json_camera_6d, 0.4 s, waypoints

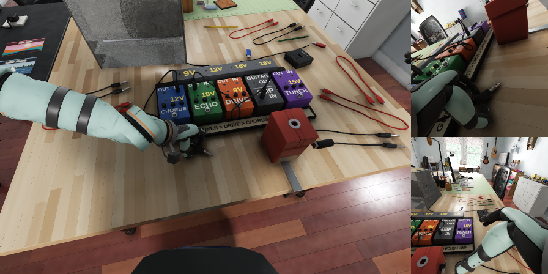R 363 -107 309, -63 27 73, 25 -82 52, 81, tips 13 -10 103, 18 89 104, 3 90 105. L -25 36 529, 24 66 72, -58 69 -43, 13, tips 14 -21 90, 14 -58 92, 5 -36 62. Base. Head -1 44. Camera 472, 0 -54 -84
{"right": {"position": [0.363, -0.107, 0.309], "rotation": [-0.737, -0.510, -0.444, 0.251, -0.816, 0.522], "gripper": 0.081, "thumb": [0.013, -0.010, 0.103], "index": [0.018, 0.089, 0.104], "middle": [0.003, 0.090, 0.105]}, "left": {"position": [-0.025, 0.036, 0.529], "rotation": [0.776, 0.313, -0.548, -0.583, 0.687, -0.434], "gripper": 0.013, "thumb": [0.014, -0.021, 0.090], "index": [0.014, -0.058, 0.092], "middle": [0.005, -0.036, 0.062]}, "base": [0.000, 0.000, 0.000], "head": [-0.024, 0.769]}

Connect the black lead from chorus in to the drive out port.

{"right": {"position": [0.363, -0.107, 0.310], "rotation": [-0.738, -0.510, -0.443, 0.250, -0.816, 0.521], "gripper": 0.081, "thumb": [0.013, -0.010, 0.103], "index": [0.018, 0.089, 0.104], "middle": [0.003, 0.090, 0.105]}, "left": {"position": [-0.025, 0.036, 0.529], "rotation": [0.776, 0.313, -0.548, -0.583, 0.686, -0.435], "gripper": 0.005, "thumb": [0.015, -0.026, 0.090], "index": [0.015, -0.050, 0.092], "middle": [0.005, -0.037, 0.062]}, "base": [0.000, 0.000, 0.000], "head": [-0.024, 0.769]}
